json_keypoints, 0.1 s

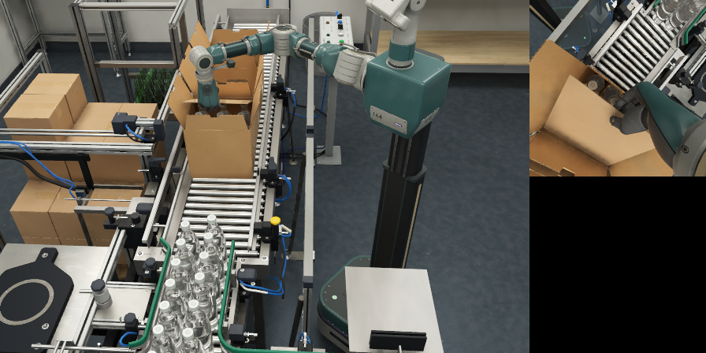R 251 -640 345, -53 -40 -75, 51 55 -66, 3, tips 16 37 124, 21 56 126, 4 54 125, -13 52 121, -27 53 109. Base. Camera 1335 716 1436, -53 -55 -65, -70 72 -3
{"arm": {"points": [314.2, -591.4, 434.2, 244.9, -646.4, 352.2, 256.6, -633.7, 337.1], "thumb": [15.6, 37.0, 124.2], "index": [21.4, 55.9, 125.8], "middle": [3.7, 53.7, 125.1], "ring": [-12.9, 51.7, 121.2], "little": [-26.9, 52.9, 108.9]}, "base": [0.0, 0.0, 0.000]}

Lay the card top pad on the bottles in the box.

{"arm": {"points": [304.6, -597.0, 438.3, 241.9, -648.2, 348.4, 260.4, -630.6, 330.8], "thumb": [14.6, 34.0, 124.2], "index": [21.4, 57.9, 125.8], "middle": [3.7, 57.7, 125.1], "ring": [-12.9, 58.8, 121.5], "little": [-27.9, 58.9, 108.9]}}
